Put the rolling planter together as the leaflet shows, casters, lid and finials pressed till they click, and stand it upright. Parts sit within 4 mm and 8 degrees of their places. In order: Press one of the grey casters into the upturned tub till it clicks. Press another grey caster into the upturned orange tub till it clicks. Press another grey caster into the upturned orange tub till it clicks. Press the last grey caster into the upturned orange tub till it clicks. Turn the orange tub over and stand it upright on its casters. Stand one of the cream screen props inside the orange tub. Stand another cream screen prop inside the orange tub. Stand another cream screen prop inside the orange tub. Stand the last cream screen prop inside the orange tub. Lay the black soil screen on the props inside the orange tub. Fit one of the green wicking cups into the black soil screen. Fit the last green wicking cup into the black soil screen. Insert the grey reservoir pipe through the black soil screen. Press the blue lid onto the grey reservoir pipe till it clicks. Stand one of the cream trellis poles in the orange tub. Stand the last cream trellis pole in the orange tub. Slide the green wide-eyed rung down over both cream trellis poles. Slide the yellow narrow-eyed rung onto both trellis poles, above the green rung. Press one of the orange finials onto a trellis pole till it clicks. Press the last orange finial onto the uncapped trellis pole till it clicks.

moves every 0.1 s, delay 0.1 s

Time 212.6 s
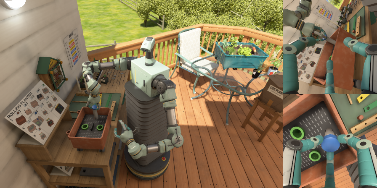C538 R407734506480597516588510547035t500476646i523513646m478513646e393674562 L466731454451500587575550542067t500542646i536479647m464479646e561735428

R496502504498500498500t500509497i486493494
R497503504496500495500
R498503503493500489500
R498503503491500486500
R498502503491501485500
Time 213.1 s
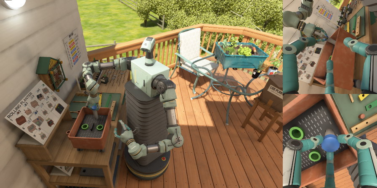C538 R406736506486598512588507546035t500476646i523513646m478513646e392677566 L466731454451500587575550542067t500542646i536479647m464479646e561735428

R498501503492500488500
R499500502494500492500
hold
hold
hold
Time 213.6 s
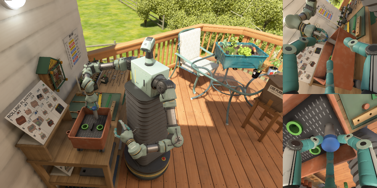C538 R406737507502600502589497546035t500476646i523513646m478513646e392682575 L466731454451500587575550542067t500542646i536479647m464479646e561735428

hold
R501500502t500517493i476487487m522488488
R501502502t500527486i465481476m533481477
R500505502t500528484i463480473m536480474
R500507501t500528484
R500508501
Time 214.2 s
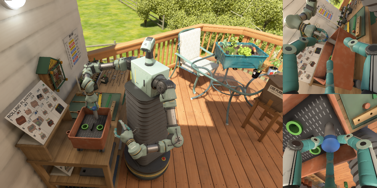C538 R406738507502600501589497546033t500478645i522513645m478513645e392683575 L466731454451500587575550542067t500542646i536479647m464479646e561735428

R501509502t500526486i464479474
R501510502
R501510502
Rt500527485i465479475m534479476
R500510502501500499500
